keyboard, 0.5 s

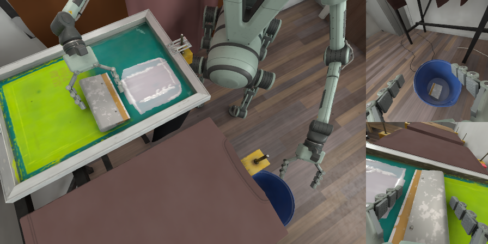R -257 564 300, 40 55 -73, -87 -4 -50, 116. L 473 849 66, -24 57 -79, -95 1 30, 116. Camera 1332, 0 93 37, 100 0 0

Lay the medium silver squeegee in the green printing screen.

R> r20 w1
